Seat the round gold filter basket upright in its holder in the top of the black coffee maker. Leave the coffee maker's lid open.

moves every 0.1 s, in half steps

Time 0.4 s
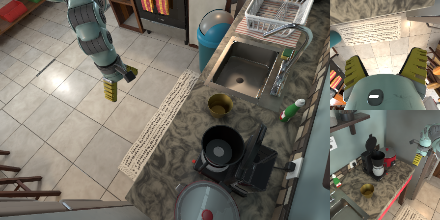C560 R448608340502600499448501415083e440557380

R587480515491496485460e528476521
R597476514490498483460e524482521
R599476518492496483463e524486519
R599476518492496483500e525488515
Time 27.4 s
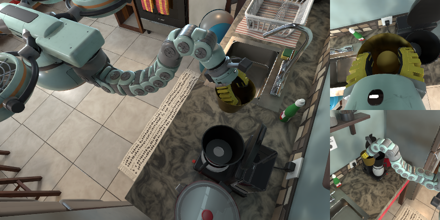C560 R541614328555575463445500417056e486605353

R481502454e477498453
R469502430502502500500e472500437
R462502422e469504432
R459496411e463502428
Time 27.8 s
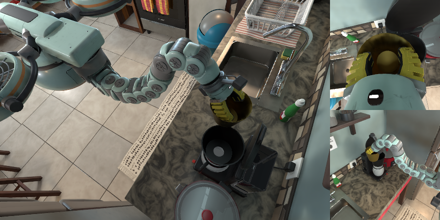C560 R534615312555575463444500417056e480605341

R463510414
R468524420
R477546431
R489564455
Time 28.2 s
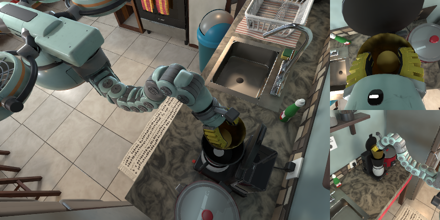C560 R528622296554576464444500417056e475609328

R500572478e456534473
R507564493
R502558496
R502538502
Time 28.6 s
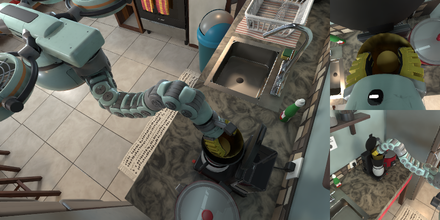C560 R529635295554576464444501417056e470617326

hold
R500496498
hold
hold
R500500500
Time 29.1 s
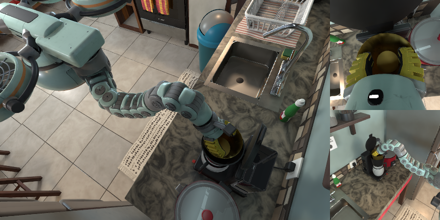C560 R529634294555575464444501417056e469618326

hold
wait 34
R504518498
R507538495
R504544496
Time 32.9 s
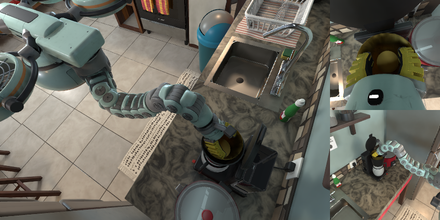C560 R530638294554576464444501417056e469620326

R502538498
R500530498
R500524498
hold
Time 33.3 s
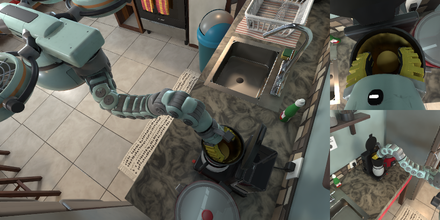C560 R530645294555575464444501417056e469626328

R500504500
hold
hold
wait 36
R500504502500500500490
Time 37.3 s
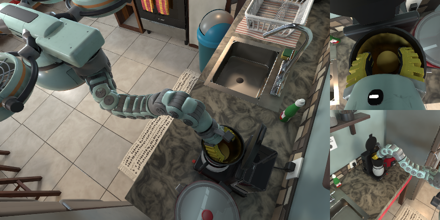C560 R530645294555575463444500417056e469626328

R500504502500500500490
R500504500502500500490
hold
R500504500500500502490
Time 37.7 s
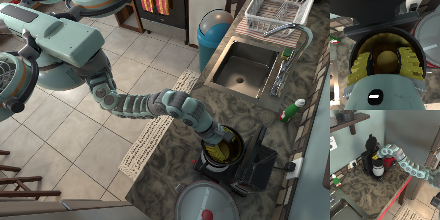C560 R530645294555575463444500417051e469626328

R500504500500500502490
hold
hold
hold
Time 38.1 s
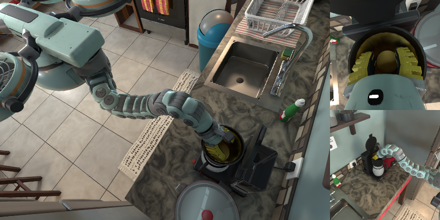C560 R530646293554576463444500417045e469626328

R500500502
hold
hold
hold
R498478502
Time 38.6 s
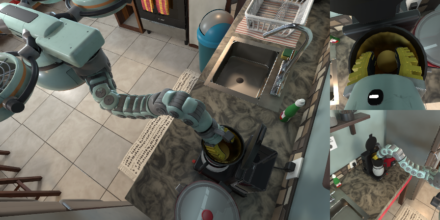C560 R530646294554576463444500417044e469626328

R494454503500500498540
R489432507498500498540
R485424512496500496540
R473426523493498489539
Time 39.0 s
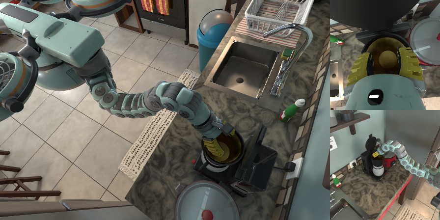C560 R528633295556574462444500417056e469619328

R461438530488498485500e489504549
R457454532488500483500e501518572
R461466526490500483500e514520580
R474482513493502489500
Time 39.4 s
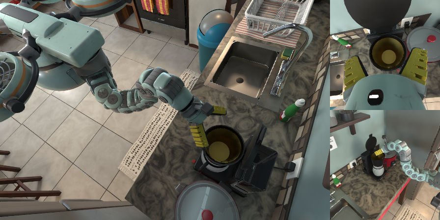C560 R519621301566562457445501416087e468621341

R489498505
hold
R500502502500500502500
hold
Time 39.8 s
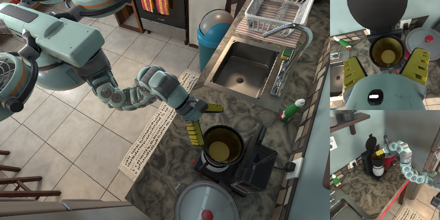C560 R518620302566561456444500417087e469621344

hold
hold
hold
hold
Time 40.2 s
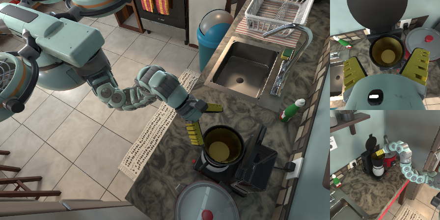C560 R518621302566561456444500417087e469621344

hold
hold
hold
hold
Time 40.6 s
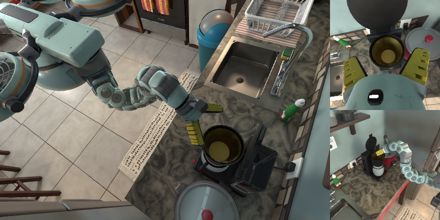C560 R518621302566561456444500417087e469621344

done
